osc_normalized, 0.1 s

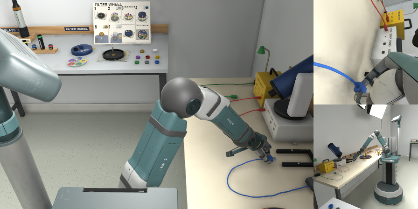R 375 -477 35, -17 -55 -82, 95 -30 0, 5, tips 16 33 124, 15 63 125, 6 43 71. Base. Camera -421 -106 843, 82 5 -57, 3 -100 -3

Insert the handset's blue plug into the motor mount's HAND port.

[0.001, 0.006, 0.031, 0.000, 0.000, 0.000, 1.00, 0.000, 0.000, 0.000, 0.002, -0.007, 0.001, 0.000, 0.000, 0.000, 0.000, 0.000, 0.000]
